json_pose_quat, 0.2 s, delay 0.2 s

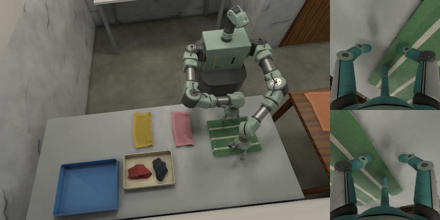R 409 -3 826, -1 -1 -100, -53 85 0, 69, tips 0 -43 147, 37 21 146, -37 21 146. L 653 7 831, 26 2 -97, -45 -88 -13, 70, tips 0 43 146, 37 -22 146, -37 -21 147. Base. Camera 956 -416 2029, -48 -1 -88, 8 100 -5
{"right": {"position": [0.409, -0.003, 0.826], "rotation": [0.004, 0.278, -0.961, 0.002], "gripper": 0.069, "thumb": [0.000, -0.043, 0.147], "index": [0.037, 0.021, 0.146], "middle": [-0.037, 0.021, 0.146]}, "left": {"position": [0.653, 0.007, 0.831], "rotation": [0.038, -0.963, 0.237, -0.123], "gripper": 0.070, "thumb": [0.000, 0.043, 0.146], "index": [0.037, -0.022, 0.146], "middle": [-0.037, -0.021, 0.147]}, "base": [0.000, 0.000, 0.000]}

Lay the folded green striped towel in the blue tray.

{"right": {"position": [0.409, -0.004, 0.816], "gripper": 0.070, "index": [0.038, 0.022, 0.146]}, "left": {"position": [0.653, 0.007, 0.821], "rotation": [0.038, -0.963, 0.237, -0.124], "index": [0.038, -0.022, 0.147], "middle": [-0.037, -0.022, 0.147]}}
